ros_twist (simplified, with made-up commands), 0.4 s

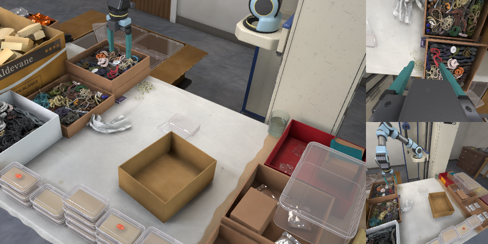R 586 -507 193, 0 0 -100, 0 -100 0, 68. Camera 1541 293 896, -68 -36 -64, -52 85 8

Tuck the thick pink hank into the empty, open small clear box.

twist: {linear: {x: -0.079, y: -0.214, z: -0.062}, angular: {x: 0.00, y: 0.00, z: 0.00}}
gripper: {position: 0.068}
